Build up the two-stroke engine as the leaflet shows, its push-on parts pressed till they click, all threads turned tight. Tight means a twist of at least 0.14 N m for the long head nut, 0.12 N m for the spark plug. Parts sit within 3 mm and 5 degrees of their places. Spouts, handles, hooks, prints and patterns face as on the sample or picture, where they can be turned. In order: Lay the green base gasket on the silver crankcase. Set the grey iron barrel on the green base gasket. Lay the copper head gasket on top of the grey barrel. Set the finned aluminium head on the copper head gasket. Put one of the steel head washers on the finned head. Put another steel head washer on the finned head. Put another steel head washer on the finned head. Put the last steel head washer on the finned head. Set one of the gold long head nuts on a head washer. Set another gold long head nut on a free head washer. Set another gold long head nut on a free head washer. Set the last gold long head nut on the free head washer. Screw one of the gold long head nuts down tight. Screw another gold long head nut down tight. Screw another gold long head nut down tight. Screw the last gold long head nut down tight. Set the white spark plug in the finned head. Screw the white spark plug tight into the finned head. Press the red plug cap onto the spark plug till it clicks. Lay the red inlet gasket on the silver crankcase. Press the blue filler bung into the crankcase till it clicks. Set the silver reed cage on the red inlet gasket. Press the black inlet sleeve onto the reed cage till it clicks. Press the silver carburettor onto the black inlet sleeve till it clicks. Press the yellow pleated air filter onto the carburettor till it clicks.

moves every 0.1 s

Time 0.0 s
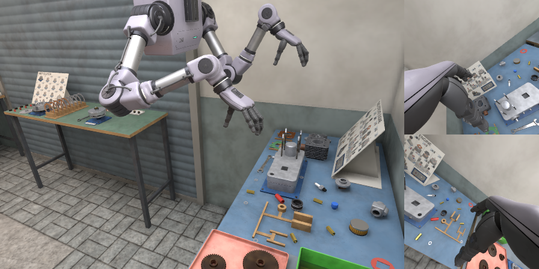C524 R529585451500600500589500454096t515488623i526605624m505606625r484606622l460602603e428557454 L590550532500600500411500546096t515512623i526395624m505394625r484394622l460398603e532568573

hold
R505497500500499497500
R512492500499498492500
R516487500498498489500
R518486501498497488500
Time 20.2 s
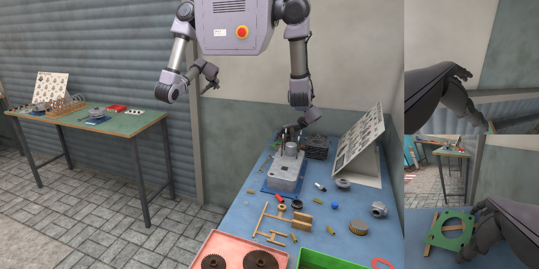C524 R608671585465589471442503581063t515492624i525596626m505543575r489540566l473537559e602585525 L504604642452574547437508423096t515512623i526395624m505394625r484394622l460398603e456577541

Rt500507501i500495500
Rt500502500i500499500
Rt500512502i499489501m500500498r500500499l500500499
Rt500523503i498477501m500500497r500500497l500500498
Rt501533502i497468499m500500497l500500497
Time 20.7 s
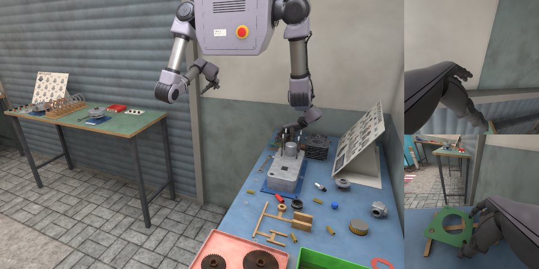C524 R608671585465589471442503581052t514499625i524590626m505544573r489540564l473537558e602585525 L504604642452574547437508423096t515512623i526395624m505394625r484394622l460398603e456577541

Rt501529500m500500497r500500497
Rt503528499i498471497m500500497r500500497l500500498
Rm500500497l500500498
Rm500500497r500500497l500500498
Rt502519501i498477499
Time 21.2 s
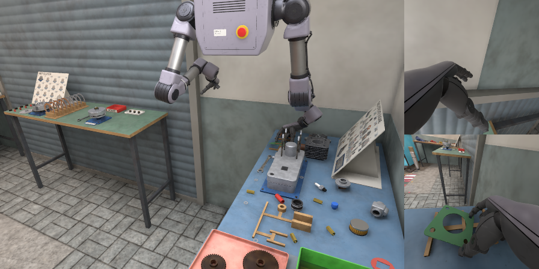C524 R608671584465589471442503581050t514502625i524590626m505544568r489540560l473537555e602585525 L504604642452574547437508423096t515512623i526395624m505394625r484394622l460398603e456577541

Rt500506501i499492501m500500501r500500501l500500501
Rt500499500i500501500
hold
Rt500500501i500502500
Rt500499500
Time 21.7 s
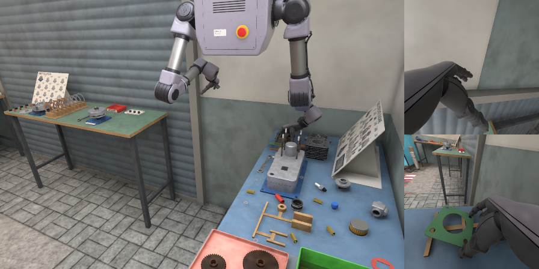C524 R608671585465589471442503581054t514499626i525592627m505544569r489540561l473537556e602585525 L504604642452574547437508423096t515512623i526395624m505394625r484394622l460398603e456577541

Rt500498500i500503500
Rt500493499i501509499m500500502r500500501l500500501
Rt501491498i501514497m500500503r500500503l500500502
Rt501492498i501513496m500500504r500500504l500500503
Rt501495499i500505499
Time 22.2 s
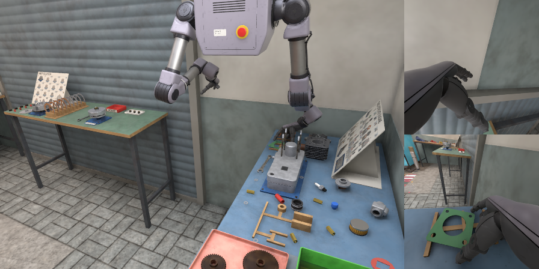C524 R608671585465589471442503581070t514490624i526607624m505544573r489540565l473537558e602585525 L504604642452574547437508423096t515512623i526395624m505394625r484394622l460398603e456577541

Rt501497499i500500501r500500502l500500502
Rm500500501
hold
Rt500499500
hold
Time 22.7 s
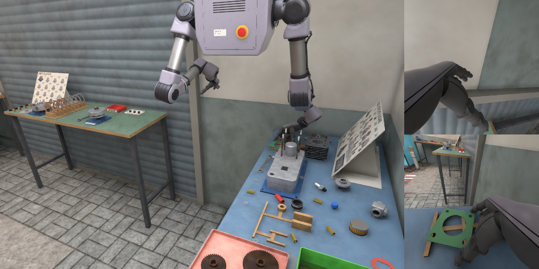C524 R608671585465589471442503581071t515488623i526603625m505543574r489540566l473537559e602585525 L504604642452574547437508423096t515512623i526395624m505394625r484394622l460398603e456577541

hold
hold
hold
R500496500
R500492500
R500490499
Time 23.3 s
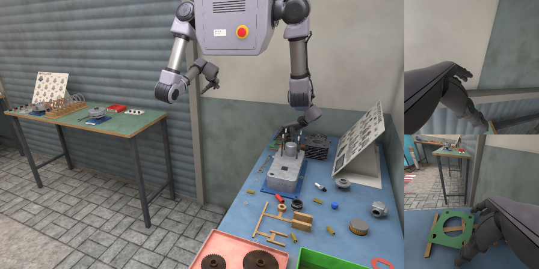C524 R608669585465589471442503581071t515488623i526603625m505543574r489540566l473537559e602585524 L504604642452574547437508423096t515512623i526395624m505394625r484394622l460398603e456577541

R500491500
R500491500
R500491500
hold
hold
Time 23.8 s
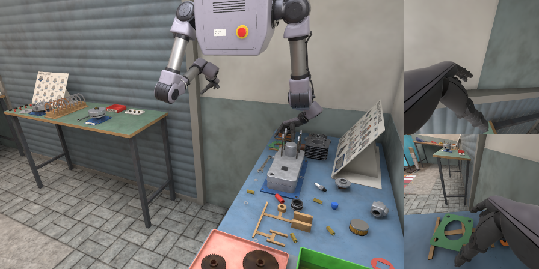C524 R608665585465589471442503581071t515488623i526603625m505543574r489540566l473537559e601585521 L504604642452574547437508423096t515512623i526395624m505394625r484394622l460398603e456577541

hold
R498499502500498500500
R495499505500497500500
hold
hold
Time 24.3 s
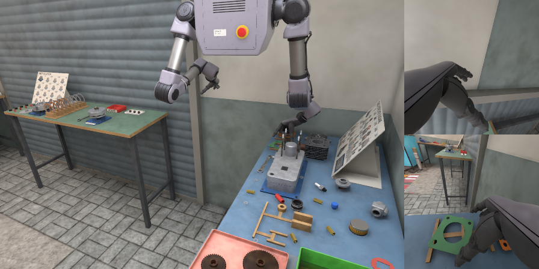C524 R607665586466589470440503580071t515488623i526603625m505544574r489540566l473537559e601585523 L504604642452574547437508423096t515512623i526395624m505394625r484394622l460398603e456577541

hold
hold
hold
R500508501
R500515501501499501500
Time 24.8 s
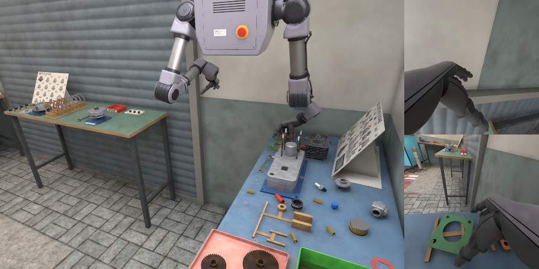C524 R607667586465589470440503580071t515488623i526603625m505544574r489540566l473537559e601585524 L504604641452574547437508423096t515512623i526395624m505394625r484394622l460398603e456577541

R499515501
R500512500500500500500
R500507499
hold
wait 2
Rt500502501i500498501
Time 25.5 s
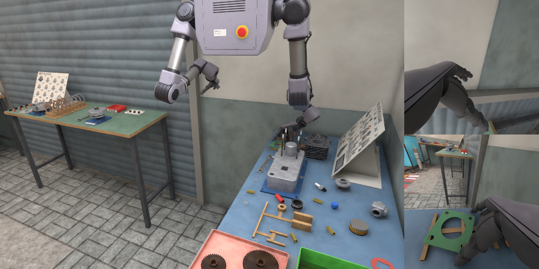C524 R607671586465589471439502580071t515488623i526603625m505544574r489540566l473537559e602585528 L504604642452574547437508423096t515512623i526395624m505394625r484394622l460398603e456577541

Rt500505501i499495500
hold
Rt500504501i500496500
Rt500506500i500495500
Rt500507500i500494500
Rt500501500
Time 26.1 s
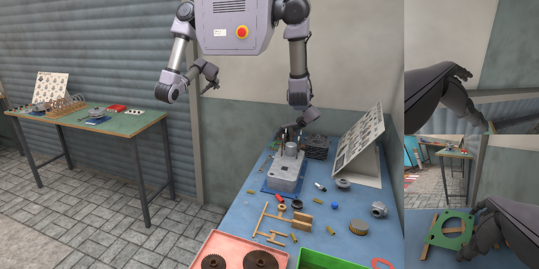C524 R607671586465589470439503580061t515494624i525595625m505544574r489540566l473537559e602585528 L504604641452574547437508423096t515512623i526395624m505394625r484394622l460398603e456577541

Rt500511502i500490501m500500499r500500499l500500499
Rt500523503i498479502m500500497r500500497l500500498
Rt501535502i498471500l500500497
Rt500530501i498475499m500500497r500500497
Rt500529499i498473497m500500497r500500497l500500498
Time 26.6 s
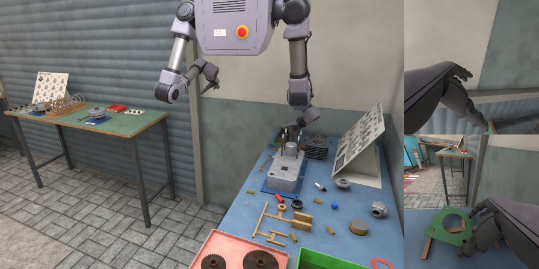C524 R607671585465589470440503580052t516500625i524589627m505544571r489540563l473537557e602585528 L504604641452574547437508423096t515512623i526395624m505394625r484394622l460398603e456577541

Ri498472497m500500497l500500498
Rm500500497r500500497l500500498
Rm500500497r500501497l500500498
R500500501500500500500
Rm500500497r500501498l500501498
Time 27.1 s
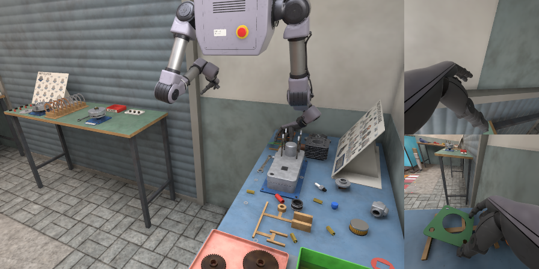C524 R607671585465589470440503580051t516500625i524589627m505544566r488541558l473537554e602585527 L504604641452574547437508423096t515512623i526395624m505394625r484394622l460398603e456577541

hold
Rm500501497r500501498l500501498
Rt500523500i498476498
Rt500510501i499490500m500500501r500501500l500501500
Rt500499500i500501500r500499501l500500501
hold
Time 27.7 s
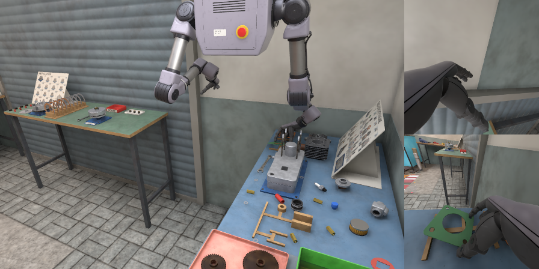C524 R607671586465589470440503580053t517499625i524590627m505544565r488542557l473539552e602585527 L504604641452574547437508423096t515512623i526395624m505394625r484394622l460398603e456577541

R500500501i500501500
Rt499500500i500501500
Rt499498500i500503500
Rt499494499i501508500m500500502r500500502l500499502
Rt498489498i501514498m500499505r500499505l500499504
Rt498488497i501514496m500500506r500499506l500499505
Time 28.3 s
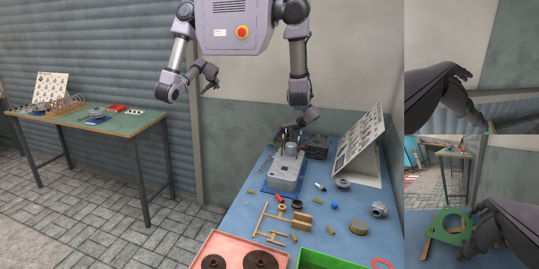C524 R607671586465589471440503580065t516492624i525600626m505544567r488541559l473538555e602585528 L504604642452574547437508423096t515512623i526395624m505394625r484394622l460398603e456577541

Rt499494498i501506498m500500506r500499506l500500504
Rt500499500i500501500m500500504l500500503
Rt500502501m500500503
R500497500i500501500r500500501
R500494501
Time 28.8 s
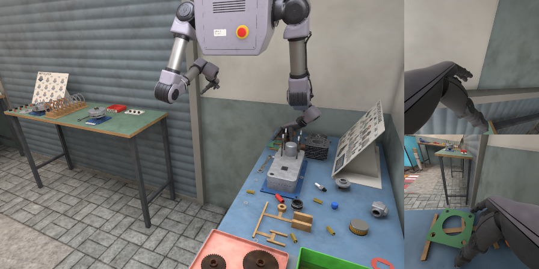C524 R607671586465589471440503580072t515487623i526605625m505543574r489540565l473537559e602585527 L504604642452574547437508423096t515512623i526395624m505394625r484394622l460398603e456577541

R500492500
R500491500
R500491499
R500491500
R500493500
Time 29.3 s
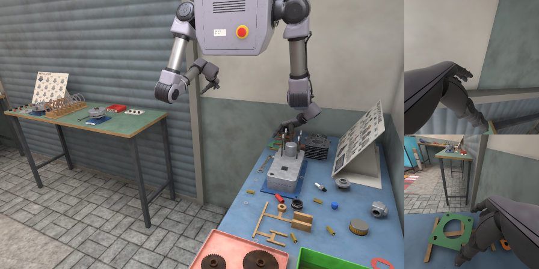C524 R607666586465589471440503580071t515488623i526603625m505543574r489540566l473537559e601585524 L504604642452574547437508423096t515512623i526395624m505394625r484394622l460398603e456577541

hold
hold
R496499498498499502500
R493497496496499504500
R493501497496499504500
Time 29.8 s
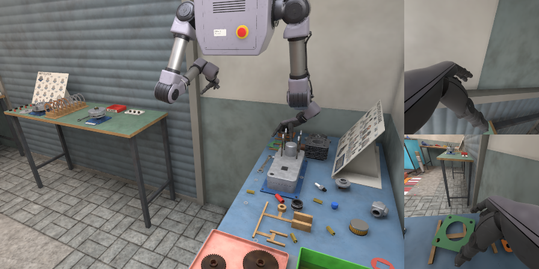C524 R605664585463587468439503579071t515488623i526603625m505543574r489540566l473537559e601585524 L504604642452574547437508423096t515512623i526395624m505394625r484394622l460398603e456577541

R495505498497499503500
R498504499
hold
hold
hold
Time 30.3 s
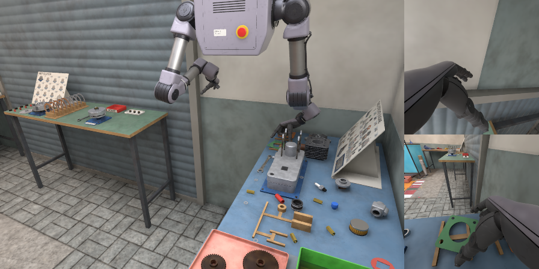C524 R604666584461585465438504579071t515488623i526603625m505543574r489540566l473537559e601585526 L504604642452574547437508423096t515512623i526395624m505394625r484394622l460398603e456577541

R500508500
R501516500
R500516501500500501500
R500511501
R500506500
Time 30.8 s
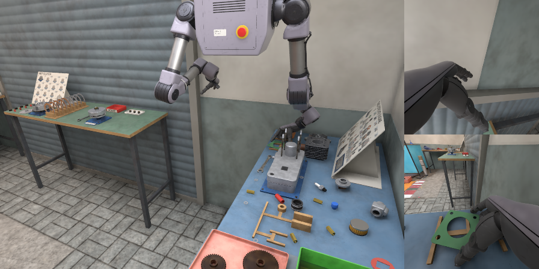C524 R604672584460585465438503579071t515488623i526603625m505543574r489540566l473537559e603584531 L504604642452574547437508423096t515512623i526395624m505394625r484394622l460398603e456577541

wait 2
Rt500503501i500498501
Rt500506501i500495500
Rt500506501
Rt500505501i500496500
Rt500506500i500495500
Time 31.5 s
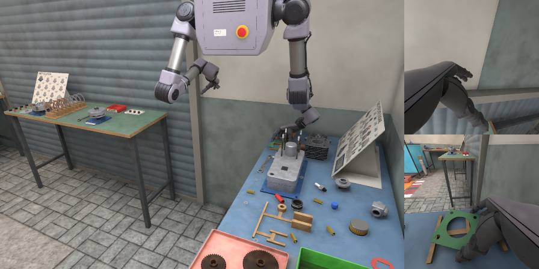C524 R604672584460585465438503579064t516493624i525598625m505543574r489540566l473537559e603584532 L504604642452574547437508423096t515512623i526395624m505394625r484394622l460398603e456577541

Rt499506500i499494500
Rt499504500i500499500
R499501500500500500500t499512502i499490501m500500499r500500499l500500499
Rt500523503i498478502m500500497r500500497l500500498
Rt501533502i498469500l500500497
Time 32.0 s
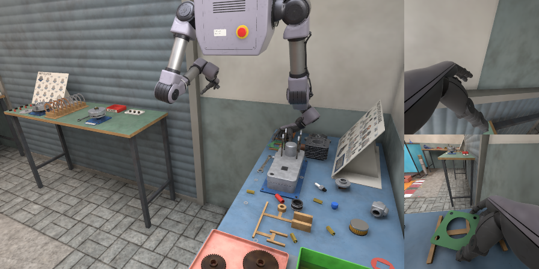C524 R604672584460585464438504579060t516494624i525594626m505544573r489540564l473537558e603584532 L504604642452574547437508423096t515512623i526395624m505394625r484394622l460398603e456577541

Rt501533501i498471499m500500497r500500497
Rt501534500i498471498m500500497r500500497l500500498
Rt501533500m500500497l500500498
Rm500500497r500500497l500500498
hold
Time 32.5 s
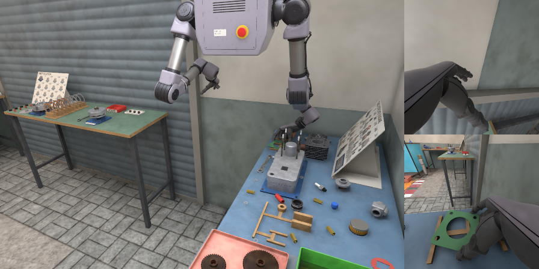C524 R604672584460585464438504579058t515495624i525593626m505544568r489540559l473537555e603584532 L504604642452574547437508423096t515512623i526395624m505394625r484394622l460398603e456577541

R500500500i498471499m500500497r500501497l500501498
R500493500
R500485499i498471499m500500497l500501498
R500477495t505532501r500501499l500501498
R499471491500499500500
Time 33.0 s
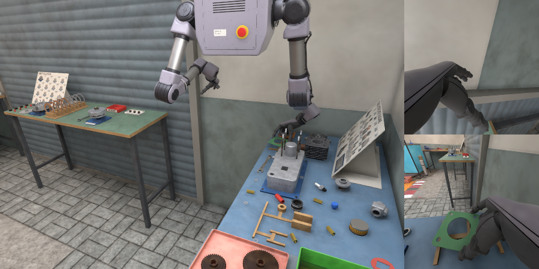C524 R604664583461585465438504579058t513496624i525594626m505544564r488541557l473539552e601585526 L504604642452574547437508423096t515512623i526395624m505394625r484394622l460398603e456577541

R499466484500497500500m500501499r500501499l500501499
R498462478500496501500
R498457475500495501500
R498455475499495501500
R497454476499496501500
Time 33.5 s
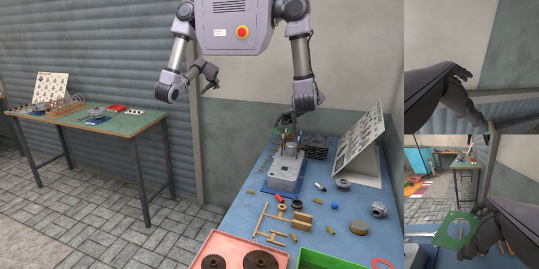C524 R603642571464585462432504573058t514496625i525594626m505545563r488542556l472540551e601584507 L504604642452574547437508423096t515512623i526395624m505394625r484394622l460398603e456577541

R497453476499496501500
R498454475500495501500t505532500r500501500l500501500
R498455472500495501500
R497465465499494501500
R495474457499492501500
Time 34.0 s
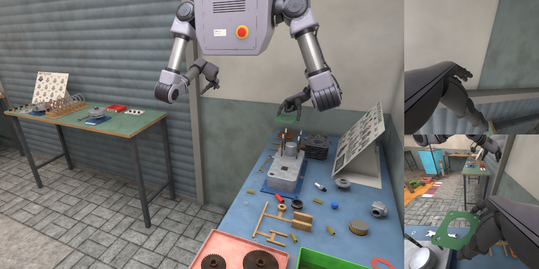C524 R602620555468585459425504566058t515496624i525594626m505545563r488543556l472540551e612575486 L504604642452574547437508423096t515512623i526395624m505394625r484394622l460398603e456577541

R495485454499492501500
R496494454499492501500
R496500459500493501500
R496502465500494501500
R498506475500495501500
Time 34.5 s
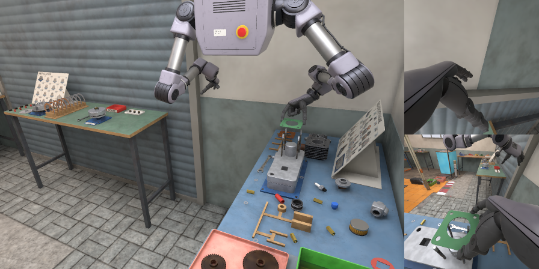C524 R600617534473585455418504556058t515496624i525594626m505545563r488543556l472540551e625557467 L504604641452574547437508423096t515512623i526395624m505394625r484394622l460398603e456577541

R499510484500497501500
R499508492
R499502497499499500500t505532500i497469498
hold
R500500501
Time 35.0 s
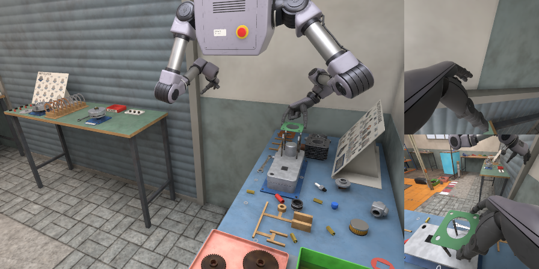C524 R600620529474584453416504554058t516496624i525594626m505545563r488543556l472540551e623556465 L504604642452574547437508423096t515512623i526395624m505394625r484394622l460398603e456577541

hold
hold
hold
R500502500
R500504500
R500505501499500500500
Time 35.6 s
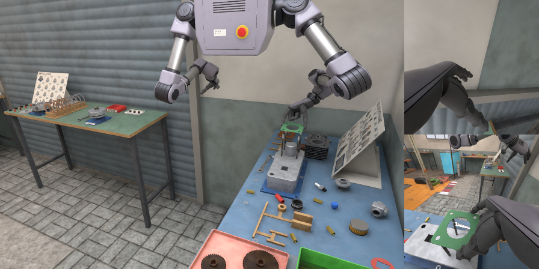C524 R600621529474584453416504554058t516496624i525594626m505545563r488543556l472540551e622557465 L504604642452574547437508423096t515512623i526395624m505394625r484394622l460398603e456577541

R501505501
R500505500499500500500
R500505500499499500500
R500505501499499500500
R501505501
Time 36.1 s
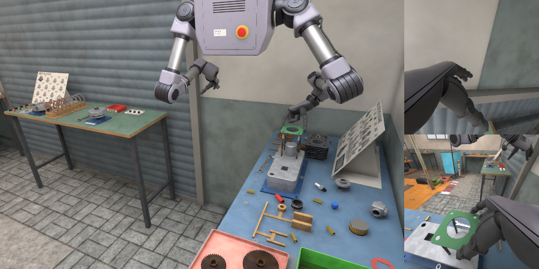C524 R600624530474583451415505553058t516496624i525594626m505545563r488543556l472540551e618561467 L504604642452574547437508423096t515512623i526395624m505394625r484394622l460398603e456577541

R501505500499500500500
R500505500
R500505500
R500505500
R500504500
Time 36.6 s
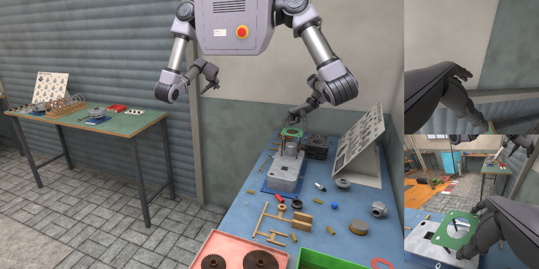C524 R600627530474583451415505553058t516496624i525594626m505545563r488543556l472540551e615563469 L504604642452574547437508423096t515512623i526395624m505394625r484394622l460398603e456577541

R500504500
R500505500
R500504500
R500502500
hold
hold
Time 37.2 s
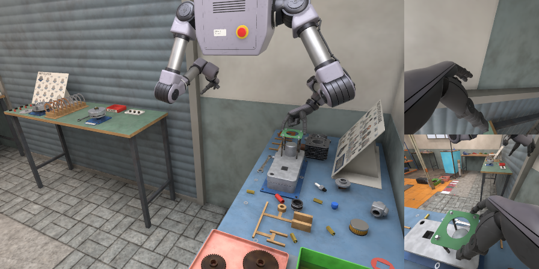C524 R600629530474583451415505553058t516496624i525594626m505545563r488543556l472540551e613565469 L504604642452574547437508423096t515512623i526395624m505394625r484394622l460398603e456577541

hold
R500507500
R500514500
R499519500
R500521500t502532501
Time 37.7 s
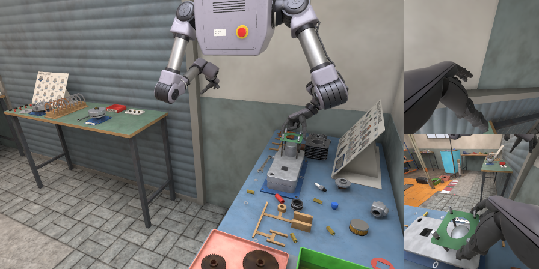C524 R600635530474583451415505553058t516496624i525594626m505545563r488543556l472540551e609568472 L504604642452574547437508423096t515512623i526395624m505394625r484394622l460398603e456577541

R500521500
R500521501
R500522501
R500521500t504532501i497470499
R500521500
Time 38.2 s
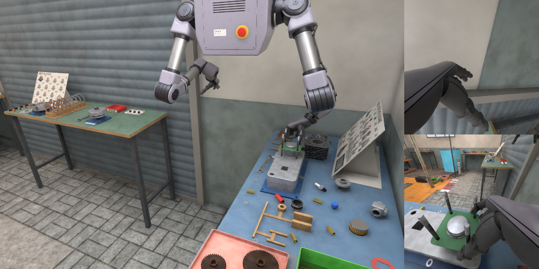C524 R600647530474583450415505553059t514496625i525594626m505545563r488543556l472540551e602573478 L504604642452574547437508423096t515512623i526395624m505394625r484394622l460398603e456577541

R500520500t505533500
R500517501
R501513500
R500507500
R500502500
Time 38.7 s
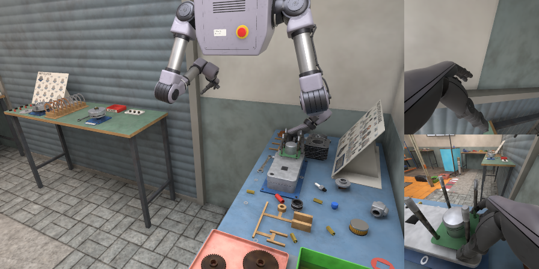C524 R600653530474583451415505553058t516497625i525595626m505545563r488543556l472540551e600576482 L504604642452574547437508423096t515512623i526395624m505394625r484394622l460398603e456577541

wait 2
Rt501516502i498484501
R500500500t499500500i500499500
Rt500499500i500501500
R500500500499500499500
Rt501500500i500501500
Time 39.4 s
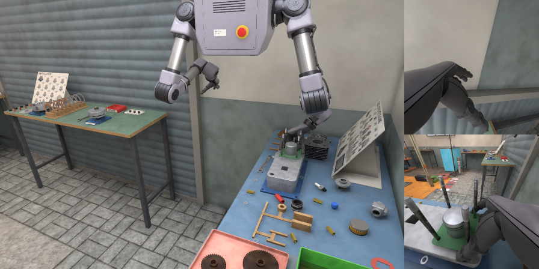C524 R600654530474583450415505553062t516494624i525597626m505545563r488543556l472540551e599576482 L504604642452574547437508423096t515512623i526395624m505394625r484394622l460398603e456577541

hold
Rt500496499i500504500m500500501
Rt500496499i501506500m500499505r500498504l500498504
Rt499496500m500498507r500497506l501497506
Rt499499500i500501500m500499507r500497507
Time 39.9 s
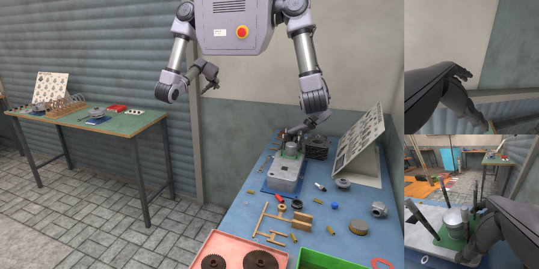C524 R600654530475583450415506553069t516490623i526603625m505543568r488541559l473538554e599576482 L504604642452574547437508423096t515512623i526395624m505394625r484394622l460398603e456577541

Rm500500506r500499506l500499504
Rl500500503
hold
R500499500m500500501r500500501
R500489500t500502501
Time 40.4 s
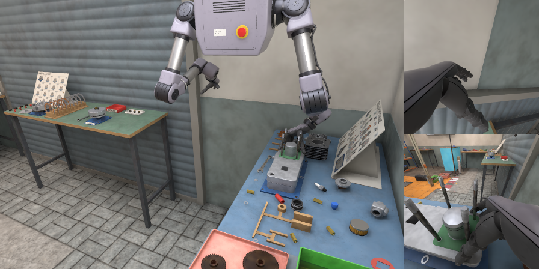C524 R600653530475583450415506553068t515490623i526602625m505543574r489540566l473538559e599576482 L504604642452574547437508423096t515512623i526395624m505394625r484394622l460398603e456577541

R500476500
R500465499
R500458499t500499500
R500455499
R500454499
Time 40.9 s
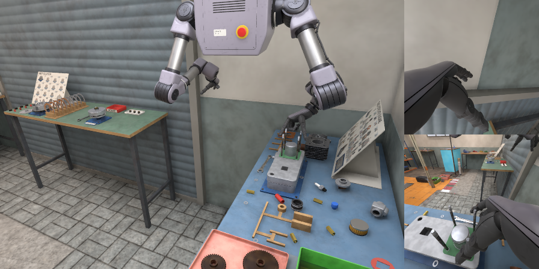C524 R600632530475583450415506552068t515490624i526602625m505543574r489540566l473538559e608568472 L504604642452574547437508423096t515512623i526395624m505394625r484394622l460398603e456577541

R500458500
R500463500
R500478500
R500493500
hold
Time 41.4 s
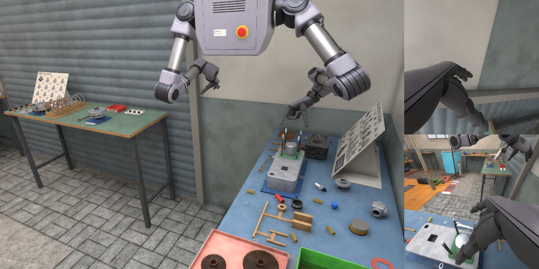C524 R600619530475583450415506552068t515490624i526602625m505543574r489540566l473538559e622558466 L504604642452574547437508423096t515512623i526395624m505394625r484394622l460398603e456577541

R500500500
hold
Rm500500504r500500501
Rt500499500i500501500m500504520r500499512l500499504
Rt500498499i500502499m500525542r500508536l501499523
Rt500497499i500503499m500549545r497542553l496521545
